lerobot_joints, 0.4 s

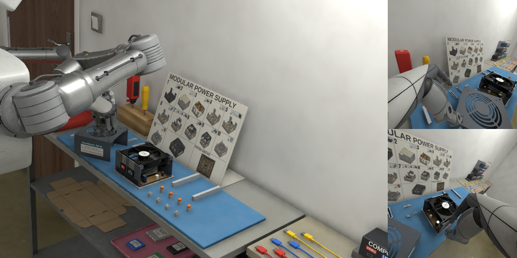R joints 102 10 -92 92 -102 104 -14, 492 89 169, 19 6 -98, 46 -89 3, 7, tips 16 34 134, 17 66 136, 6 47 80, -11 43 72. L joints 31 71 -31 98 118 -46 -2, 622 325 151, -17 -65 -74, -92 38 -12, 50, tips 11 -5 134, 17 -96 136, 7 -47 80, -11 -43 72. Torso joints 781. Base. Camera -435 -1270 922, 64 65 -41, 74 -67 9
{"right_j1.pos": 102.5, "right_j2.pos": 10.1, "right_j3.pos": -91.8, "right_j4.pos": 91.7, "right_j5.pos": -101.8, "right_j6.pos": 103.7, "right_j7.pos": -13.6, "right_grip.pos": 6, "right_thumb_x.pos": 15.8, "right_thumb_y.pos": 33.5, "right_thumb_z.pos": 134.0, "right_index_x.pos": 16.6, "right_index_y.pos": 65.6, "right_index_z.pos": 135.8, "right_middle_x.pos": 6.3, "right_middle_y.pos": 47.3, "right_middle_z.pos": 80.5, "right_ring_x.pos": -10.6, "right_ring_y.pos": 43.2, "right_ring_z.pos": 71.7, "left_j1.pos": 30.6, "left_j2.pos": 71.1, "left_j3.pos": -31.0, "left_j4.pos": 98.1, "left_j5.pos": 118.2, "left_j6.pos": -45.9, "left_j7.pos": -1.7, "left_grip.pos": 48, "left_thumb_x.pos": 11.2, "left_thumb_y.pos": -5.2, "left_thumb_z.pos": 134.0, "left_index_x.pos": 16.6, "left_index_y.pos": -96.2, "left_index_z.pos": 135.9, "left_middle_x.pos": 6.9, "left_middle_y.pos": -47.1, "left_middle_z.pos": 80.3, "left_ring_x.pos": -10.7, "left_ring_y.pos": -43.3, "left_ring_z.pos": 71.6, "t1.pos": 780.9, "forward.pos": 0.0, "left.pos": 0.0, "turn_left.pos": 0.0}

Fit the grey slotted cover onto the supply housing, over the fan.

{"right_j1.pos": 103.2, "right_j2.pos": -3.1, "right_j3.pos": -91.9, "right_j4.pos": 76.2, "right_j5.pos": -104.2, "right_j6.pos": 102.7, "right_j7.pos": -14.3, "right_grip.pos": 0, "right_thumb_x.pos": 16.0, "right_thumb_y.pos": 38.4, "right_thumb_z.pos": 134.0, "right_index_x.pos": 16.8, "right_index_y.pos": 61.7, "right_index_z.pos": 135.3, "right_middle_x.pos": 6.3, "right_middle_y.pos": 47.3, "right_middle_z.pos": 79.6, "right_ring_x.pos": -10.6, "right_ring_y.pos": 43.2, "right_ring_z.pos": 71.6, "left_j1.pos": 38.1, "left_j2.pos": 66.9, "left_j3.pos": -34.0, "left_j4.pos": 94.2, "left_j5.pos": 114.2, "left_j6.pos": -56.6, "left_j7.pos": -9.1, "left_grip.pos": 48, "left_thumb_x.pos": 11.3, "left_thumb_y.pos": -5.2, "left_thumb_z.pos": 134.0, "left_index_x.pos": 16.6, "left_index_y.pos": -96.8, "left_index_z.pos": 135.9, "left_middle_x.pos": 6.9, "left_middle_y.pos": -47.7, "left_middle_z.pos": 80.5, "left_ring_x.pos": -10.7, "left_ring_y.pos": -43.3, "left_ring_z.pos": 71.8, "t1.pos": 780.9, "forward.pos": 0.2, "left.pos": 0.1, "turn_left.pos": 0.0}
